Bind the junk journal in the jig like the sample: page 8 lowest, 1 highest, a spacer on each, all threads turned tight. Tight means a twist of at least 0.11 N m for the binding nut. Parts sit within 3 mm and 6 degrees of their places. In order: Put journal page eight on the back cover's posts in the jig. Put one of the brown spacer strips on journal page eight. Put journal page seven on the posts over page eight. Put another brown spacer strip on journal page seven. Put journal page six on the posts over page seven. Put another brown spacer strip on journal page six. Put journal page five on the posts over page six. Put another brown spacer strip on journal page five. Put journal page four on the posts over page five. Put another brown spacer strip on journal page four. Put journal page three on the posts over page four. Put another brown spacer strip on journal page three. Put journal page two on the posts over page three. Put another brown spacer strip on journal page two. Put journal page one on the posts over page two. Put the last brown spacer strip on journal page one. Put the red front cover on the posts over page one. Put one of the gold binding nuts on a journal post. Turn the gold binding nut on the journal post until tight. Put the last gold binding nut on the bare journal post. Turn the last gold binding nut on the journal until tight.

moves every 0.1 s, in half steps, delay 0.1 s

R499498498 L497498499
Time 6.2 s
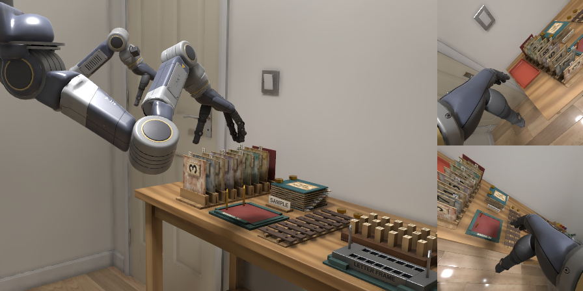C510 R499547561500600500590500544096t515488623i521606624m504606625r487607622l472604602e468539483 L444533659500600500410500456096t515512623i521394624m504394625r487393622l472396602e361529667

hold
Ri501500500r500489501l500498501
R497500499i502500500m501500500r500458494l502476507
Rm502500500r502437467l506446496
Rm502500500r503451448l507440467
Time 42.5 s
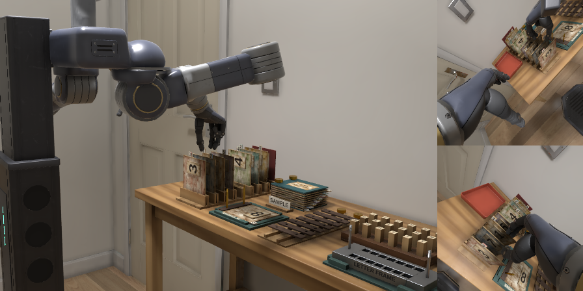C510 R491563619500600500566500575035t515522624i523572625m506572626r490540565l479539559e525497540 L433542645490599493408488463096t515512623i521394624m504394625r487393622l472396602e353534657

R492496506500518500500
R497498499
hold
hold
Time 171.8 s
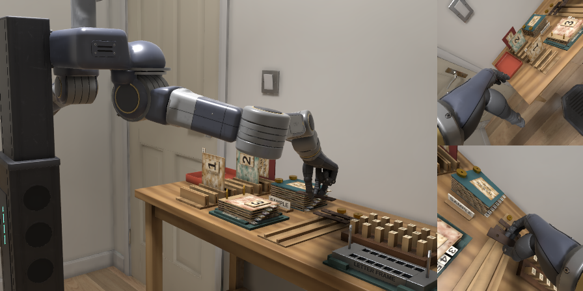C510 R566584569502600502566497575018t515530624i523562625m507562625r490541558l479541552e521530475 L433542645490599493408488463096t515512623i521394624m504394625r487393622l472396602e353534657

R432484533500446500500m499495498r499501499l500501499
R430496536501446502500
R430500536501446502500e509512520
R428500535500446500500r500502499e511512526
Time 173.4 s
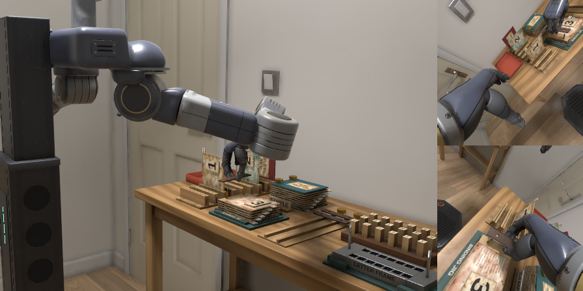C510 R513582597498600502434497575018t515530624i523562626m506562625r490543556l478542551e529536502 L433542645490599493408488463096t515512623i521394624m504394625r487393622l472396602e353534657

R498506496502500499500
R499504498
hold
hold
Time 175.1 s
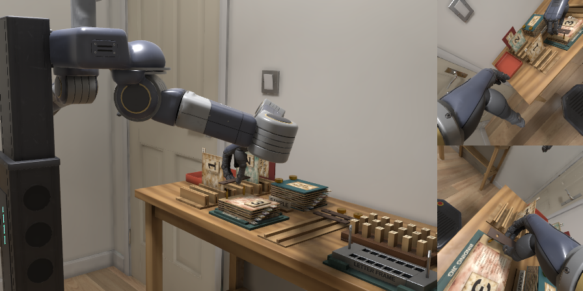C510 R513583597498600502434497575018t515530624i523562625m506563625r490541559l478542551e529537502 L433542645490599493408488463096t515512623i521394624m504394625r487393622l472396602e353534657

R499504498490504491500
R499504498486506488500
R499506498484508487500e510466524
R498508496485508489500
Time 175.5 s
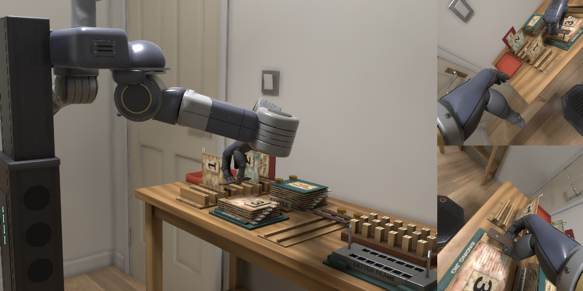C510 R513584597504600495436506577018t515530624i523562625m506563625r490541560l478542551e530533504 L433542645490599493408488463096t515512623i521394624m504394625r487393622l472396602e353534657

R498508496490506491500
R498508496
R499508498499500498500
R499510498
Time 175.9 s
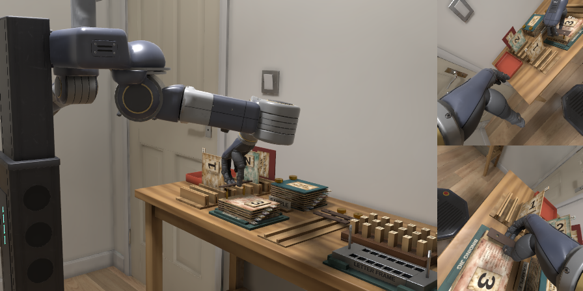C510 R513586596510599487440516578018t515530624i523562625m506563625r490541560l478542551e531529507 L433542645490599493408488463096t515512623i521394624m504394625r487393622l472396602e353534657

R497510499
R497508499500500500500
R499508498
R499508498
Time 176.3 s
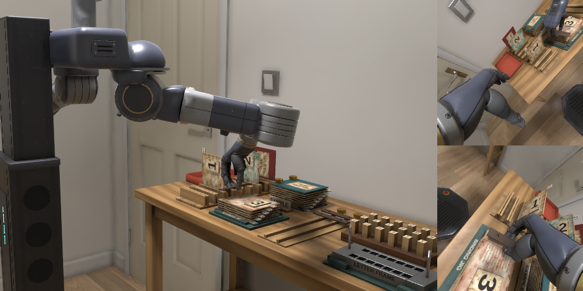C510 R513589596510599486440517578018t515530624i523562625m506563625r490541560l478542551e531531508 L433542645490599493408488463096t515512623i521394624m504394625r487393622l472396602e353534657

R499508498
R499508498
R499508498501500502500
R500510496507500506500
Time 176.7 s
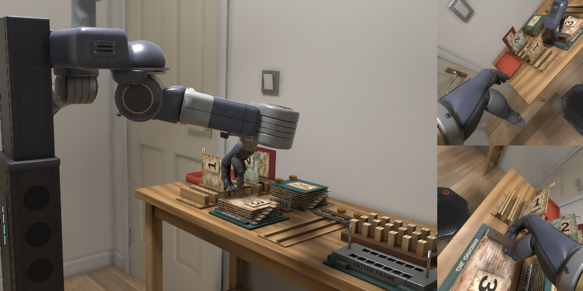C510 R513591596510599486440517578018t515530624i523562625m506563625r490541560l478542551e531532508 L433542645490599493408488463096t515512623i521394624m504394625r487393622l472396602e353534657

R502512495513500510500
R502512495515500511500e490526472
R502510495513500510500e491522478
R500504496507500506500
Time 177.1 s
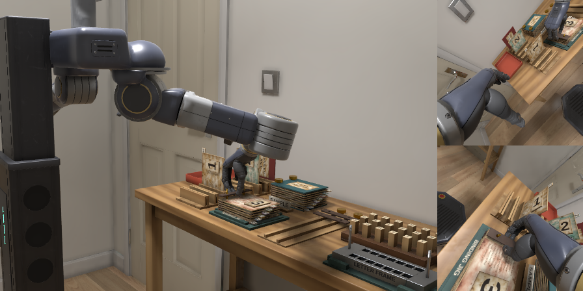C510 R513594596503600495439505579018t515530624i523562625m506562625r490541560l478542551e529538502 L433542645490599493408488463096t515512623i521394624m504394625r487393622l472396602e353534657

R499500498
hold
hold
Rt500506499i500497499m500497499
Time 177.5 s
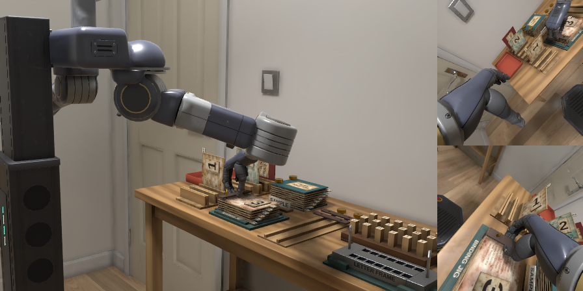C510 R514594596501600497439503579018t515530624i523562625m506562625r490541560l478542551e529538502 L433542645490599493408488463096t515512623i521394624m504394625r487393622l472396602e353534657

Rt499500500i500499500m500499500
Rt500498500i500501500m500502500
Rt500497500i500503500m500503500
Rt500496500i500504500m500504500
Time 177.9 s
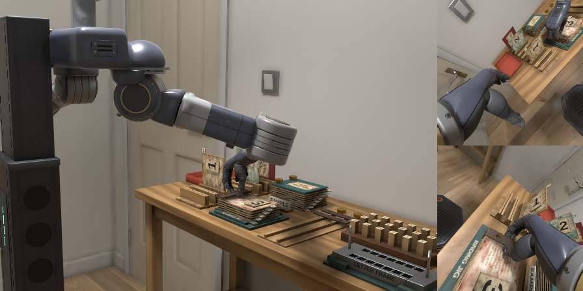C510 R513594596501600497439503579021t514528624i524563625m506564625r490541560l478542551e529538502 L433542645490599493408488463096t515512623i521394624m504394625r487393622l472396602e353534657

Rt500493500i500508500m500507500r500500502l500499501
Rt500492500l500500503
R499500498t501493500r500500502l500499503
Rt501495500r500500502l501498506
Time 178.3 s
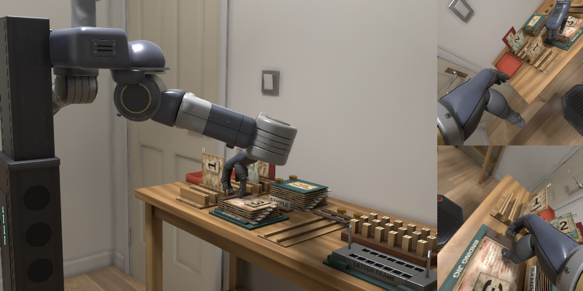C510 R513594596501600497439503579035t514521624i524571625m506571625r490541561l478541553e529538502 L433542645490599493408488463096t515512623i521394624m504394625r487393622l472396602e353534657

Rr500500502
Rt500498501r500500502
Rt500500501r500500502l500500502
Rr500500502
Rt500501500r500500502
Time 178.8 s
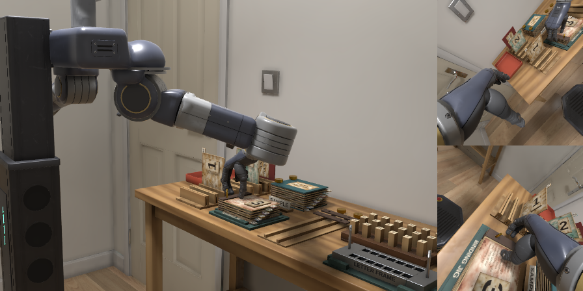C510 R513594596501600497439503579038t515518625i524572625m506572625r490540565l479539559e529538502 L433542645490599493408488463096t515512623i521394624m504394625r487393622l472396602e353534657

R499494498
R499484498t500501500
R499458498t500502500
R499424498t500502500
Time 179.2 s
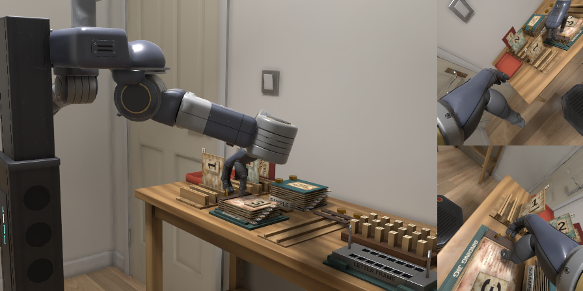C510 R514590596501600497439503579037t515520625i524572625m506572625r490540566l479539559e529537502 L433542645490599493408488463096t515512623i521394624m504394625r487393622l472396602e353534657

R499400503500504500500t500502500e513448505
R500390511500510500500e514436512
R505404526500522500500e511442515
R508434544501536502500e508450529
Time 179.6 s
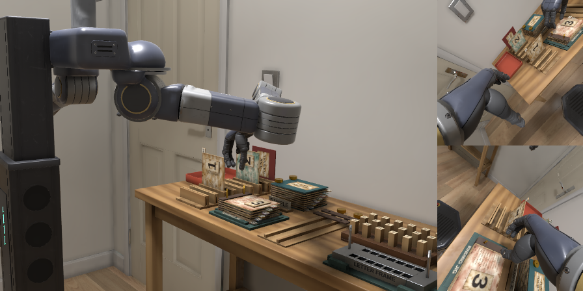C510 R514570598501600497444503583035t515521625i524572625m506572625r490540566l479539559e531527502 L433542645490599493408488463096t515512623i521394624m504394625r487393622l472396602e353534657

R512464558503548501500
R512486564502552499500
R512496564502552499500
R514498564502554499500
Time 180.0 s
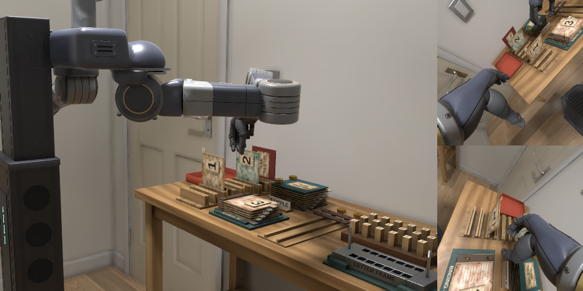C510 R517563611500600497476502597035t515522625i524572625m506572625r490540566l479539559e532518509 L433542645490599493408488463096t515512623i521394624m504394625r487393622l472396602e353534657

R514500564502554499500e496462558
R512502564501554497500e492458564
R512500564501554497500e488462568
R514500564502554499500
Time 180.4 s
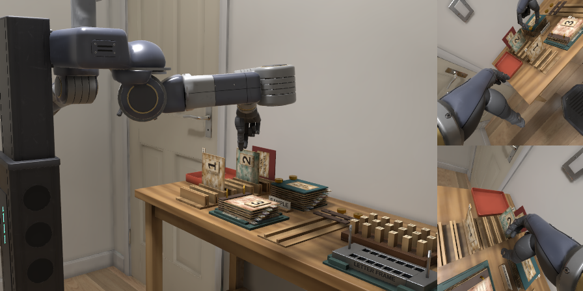C510 R520563628500600498522502597035t515522625i524572625m506572625r490540566l479539559e531508526 L433542645490599493408488463096t515512623i521394624m504394625r487393622l472396602e353534657

R514498564504554498500
R514498564504554498500
R513498562502552499500e465488586
R512500560502550499500e459492587
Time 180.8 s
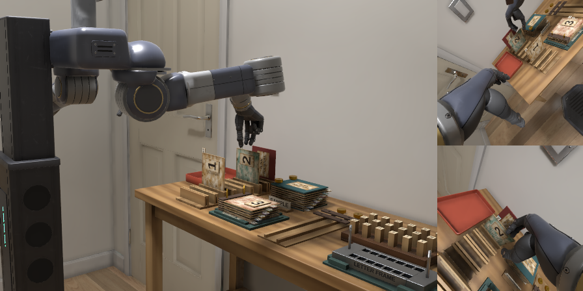C510 R523563641499600499555501584035t515522625i524572625m506572625r490540566l479539559e527505539 L433542645490599493408488463096t515512623i521394624m504394625r487393622l472396602e353534657

R510498550501544497500
R505498533499530498500
R503498516500516500500
R501498502
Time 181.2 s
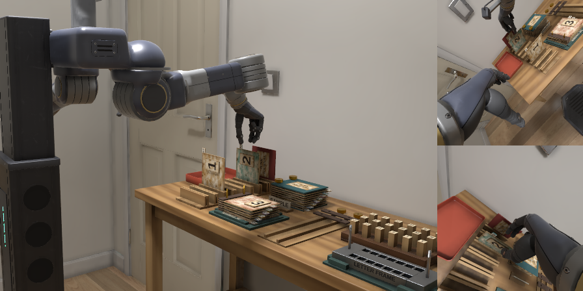C510 R525563651500600499576501565035t515522625i524572625m506572625r490540566l479539559e519504555 L433542645490599493408488463096t515512623i521394624m504394625r487393622l472396602e353534657

R500498496
R500498496502500499500
hold
hold
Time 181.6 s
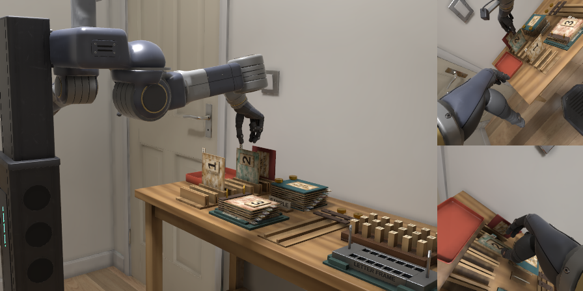C510 R525563651500600500577500564035t515522625i524572625m506572625r490540566l479539559e518505556 L433542645490599493408488463096t515512623i521394624m504394625r487393622l472396602e353534657

R499506498t500505500i500496500m500496500
R499518498t500508500i500492500m500492500
R499536498t500506499i500497500m500498500r500500499
R501550497t499503500i500497500m500498500r500499500
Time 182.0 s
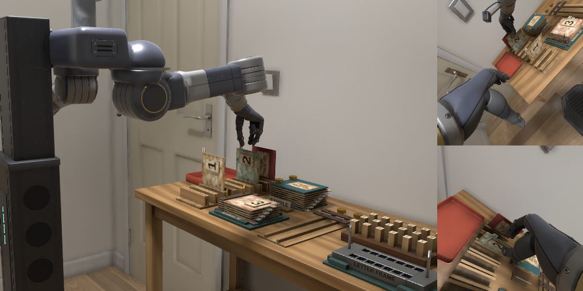C510 R525567651500600500577500564023t516528624i524566626m506566625r490540566l479539559e518507556 L433542645490599493408488463096t515512623i521394624m504394625r487393622l472396602e353534657

R500542496t500501500m500499500r500499500e500518504
R498524496t500505499i500496499m500496499r500500499l500500499
R498510496t500501500i500498500m500498500r500501500l501500500
Rt500504499i500498499m500498499r500501500
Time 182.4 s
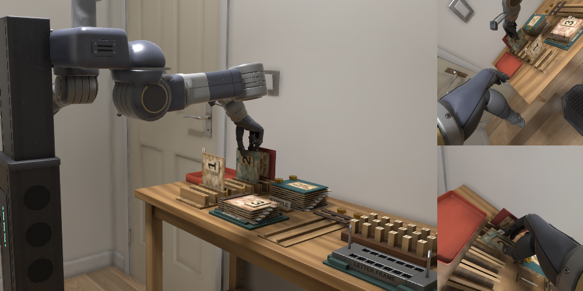C510 R525574651500600500577500564018t515531624i524563625m506564625r490540565l478539559e518510556 L433542645490599493408488463096t515512623i521394624m504394625r487393622l472396602e353534657

Rt500501500i500498500m500498500r500500501l500500501
Rt500502500i500499500m500499500
Rt500506498i500497499m500497499r500500498l500500498
Rt499500500i500501500m500500501r499500500l500499500
Rt500503499i500499500m500498500r500500499l500500499
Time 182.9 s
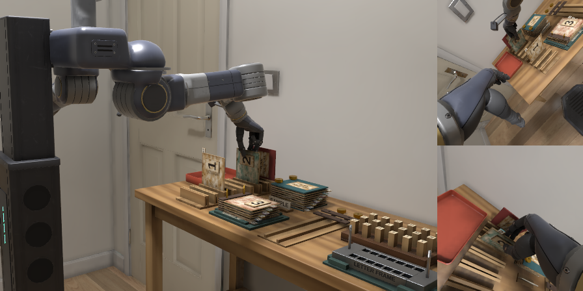C510 R525574651500600500577500564013t515534623i524561625m506562624r490540566l479539559e518510556 L433542645490599493408488463096t515512623i521394624m504394625r487393622l472396602e353534657

Rt500497501i500502501m500501501r500500501l500500501
Rt501503500i500498500m500498499r500500499l500500499
R500498496t500498501i500501500m500499500r500500501l500500501
Rt500498501i500500501m500500501
Ri500501501m500501501
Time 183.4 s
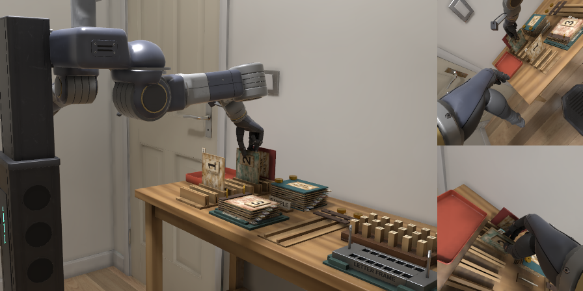C510 R525574651500600500577500564011t515535624i524561625m506560625r490540566l478539559e518510556 L433542645490599493408488463096t515512623i521394624m504394625r487393622l472396602e353534657

Rt500503500i500495500m500495500
Rt500505500i500493499
Ri500494500m500494500
Rt500504500i500495500m500495500
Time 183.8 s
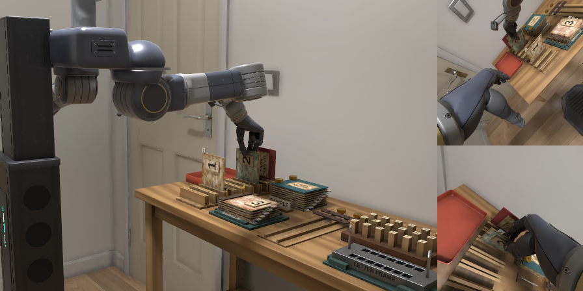C510 R525574651500600500577500564005t515537624i524557625m506557625r490540566l478539560e518510556 L433542645490599493408488463096t515512623i521394624m504394625r487393622l472396602e353534657

Rt500501500i500499500m500499500
Rt501512495i499495497m500495496r500500498l501500499
Rt502524490i497490495m499490494r500500497l501500497
Rt504530486i497486494m499486492r500500497
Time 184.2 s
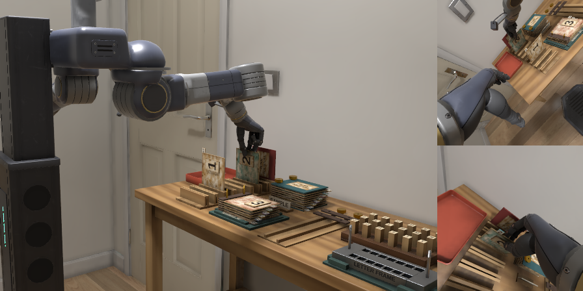C510 R525574651500600500577500564002t515538624i524555625m506555625r490540565l479539559e518510556 L433542645490599493408488463096t515512623i521394624m504394625r487393622l472396602e353534657

Rt504528487i497486494r500500497l501500497
Ri497485494m499485492r500500497
R499498498r500500497l501500498
Rr500500497l500500498
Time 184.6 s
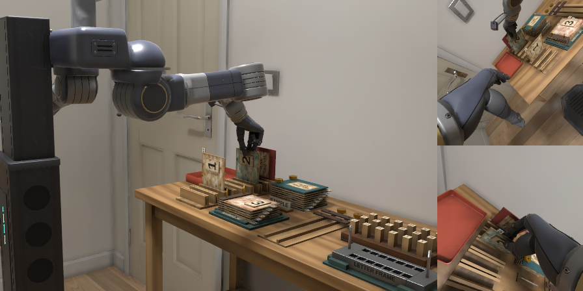C510 R525574651500600500577500564000t516540624i525555625m510554625r490540561l479539556e518510556 L433542645490599493408488463096t515512623i521394624m504394625r487393622l472396602e353534657

hold
Rr500501497l500500498
Rr500498503
hold
hold
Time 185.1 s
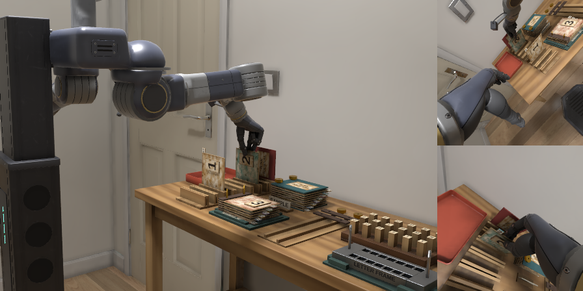C510 R525574651500600500577500564000t516539624i525554625m509554625r491539559l479539553e518510556 L433542645490599493408488463096t515512623i521394624m504394625r487393622l472396602e353534657

Rr500498503l500501499
Rr500497502
Rr500497502
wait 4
R499494498
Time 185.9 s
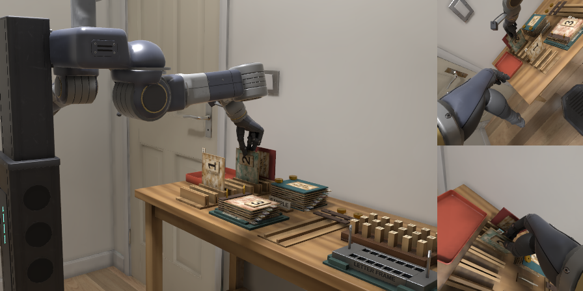C510 R525574651500600500577500564000t516539624i525554625m509554625r491534565l479540552e518510556 L433542645490599493408488463096t515512623i521394624m504394625r487393622l472396602e353534657

R498484496
R498464496
R500444496
R504428494e497464497
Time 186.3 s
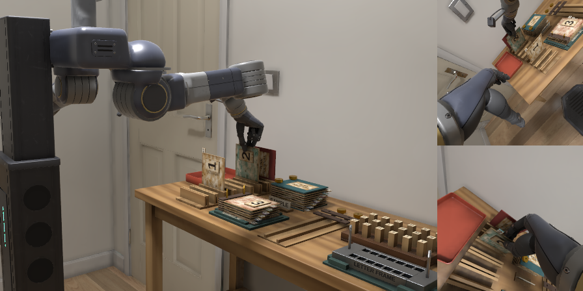C510 R525568651500600500577500564000t516539624i525554625m509554625r491534565l479540552e518508556 L433542645490599493408488463096t515512623i521394624m504394625r487393622l472396602e353534657

R510422487e500460489
R528434464e515470468
R548454439e528474443
R562476420e535484424
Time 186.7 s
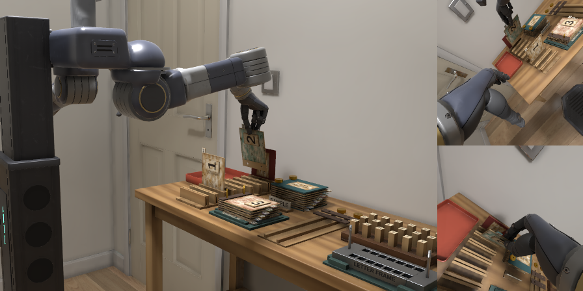C510 R530554646500600500577500564000t516541623i524553625m509554625r491534565l479540552e520501552 L433542645491599492408488463096t515512623i521394624m504394625r487393622l472396602e353534657

R570492409499502503500e536496415
R576498407501510513500e532506417
R576498407503518523500e527512419
R569500401503526533500e522518423
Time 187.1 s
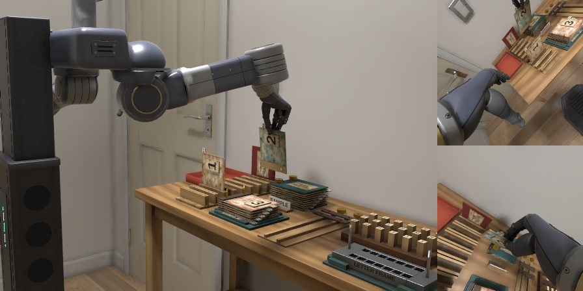C510 R545552627494600501580504560000t516541623i524553625m509554625r491534565l479540552e527499533 L433542645490599493408488463096t515512623i521394624m504394625r487393622l472396602e353534657

R561500394503532542500e516520419
R546500383504536546500e512522415
R527502380504538546500e505524409
R501502395504536546500e500522422
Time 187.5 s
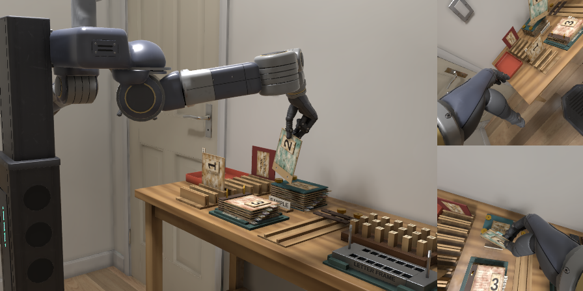C510 R556552603464593509587530539000t516541623i524553625m509554625r491534565l479540552e531503514 L433542645490599493408488463096t515512623i521394624m504394625r487393622l472396602e353534657

R478502418504536546500e496518439
R463502438502536547500e493518447
R452504449502536547500
R449504452504536546500
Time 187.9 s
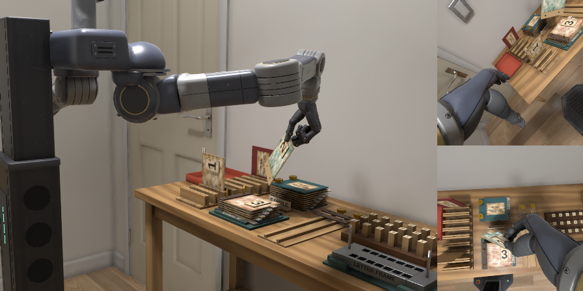C510 R549552586437572529577562514000t516541623i524553625m509554625r491534565l479540552e530509494 L433542645490599493408488463096t515512623i521394624m504394625r487393622l472396602e353534658

R449506452504536546500
R449510450504536546500e482536442
R449518452504536546500e476538438
R457534460504536546500e472548444
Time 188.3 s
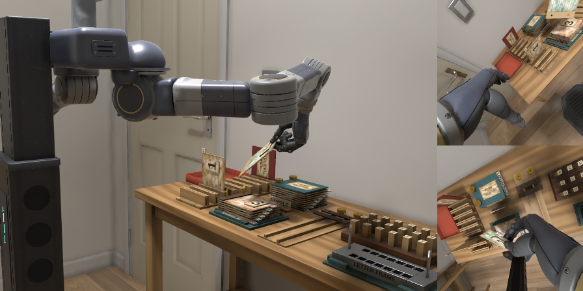C510 R539553577427549548556583500000t516541623i524553625m509554625r491534565l479540552e527515484 L433542645490599493408488463096t515512623i521394624m504394625r487393622l472396602e353534657

R468546470505534548500e472560455
R482552484504534546500e476558469
R492554492503532542500
R498552496502526532500
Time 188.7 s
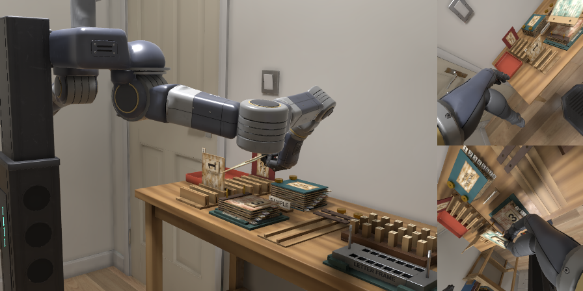C510 R533563573432519571518598492000t516541623i524553625m509554625r491534565l479540552e519530472 L433542645490599493408488463096t515512623i521394624m504394625r487393622l472396602e353534657

R497552497502516521500
R497548497500508511500
R499542498
R499528498
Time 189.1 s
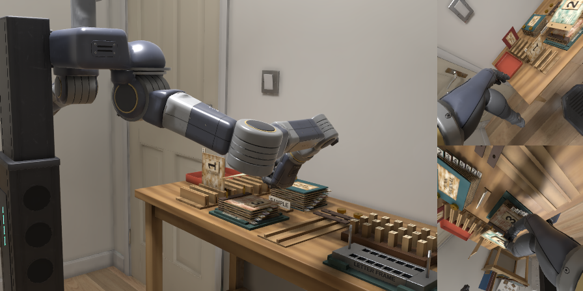C510 R533574572437511577507599491000t516541623i524553625m509554625r491534565l479540552e517538472 L433542645490599493408488463096t515512623i521394624m504394625r487393622l472396602e353534657

R497514499
R497506499
hold
hold
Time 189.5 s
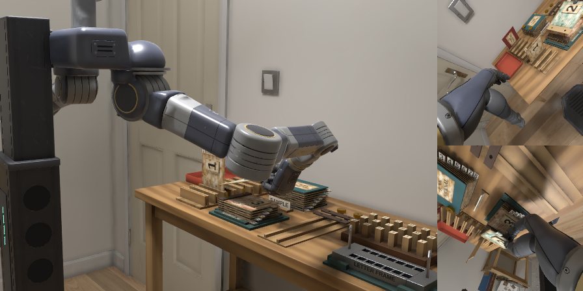C510 R533576572436511576507599491000t516541623i524553625m509554625r491534565l479540552e517539472 L433542645490599493408488463096t515512623i521394624m504394625r487393622l472396602e353534657

hold
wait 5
R497504499502500504500e501500502
R499510498504500505500e499506503
R500516500505500507500
